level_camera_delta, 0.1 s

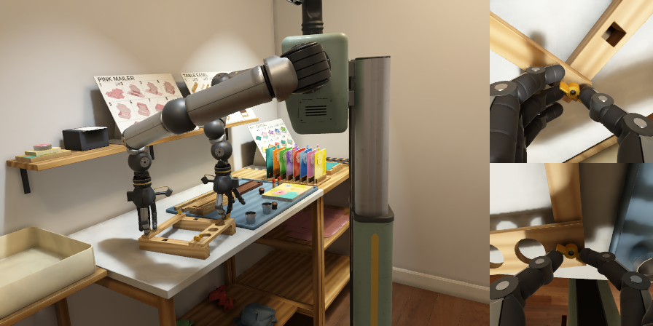R -97 480 1363, 0 100 0, 43 0 90, 16, tips 0 -18 145, 23 103 129, 0 16 146, -23 101 131. L -360 482 1262, 0 100 0, 15 0 -99, 15, tips 0 18 145, 23 -16 146, 0 -15 146, -23 -15 147. Base. Camera 560, -1 21 98, 100 6 0

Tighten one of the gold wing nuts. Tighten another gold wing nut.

R500501500499554501498t500500500i500500500m500499500r500502498 L500500500500554500501t500499499i500500500m500500500r500500500 B500500500
